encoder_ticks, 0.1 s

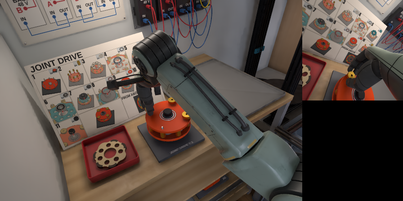R joints -16 7 115 -20 -90 28, 584 90 118, 0 0 -100, 95 -30 0, 19, tips 19 36 149, 31 73 150, 8 74 150, -14 52 68. Torso joints 681. Base. Camera 155 265 504, 72 -31 -62, -48 -87 -11
1865,2129,3361,1824,1021,2364,19,19,36,149,31,73,150,8,74,150,-14,52,68,681,0,0,2048

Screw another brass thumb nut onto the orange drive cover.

1863,2125,3358,1821,1024,2380,4,20,48,145,30,66,148,8,68,148,-14,52,67,681,0,0,2048
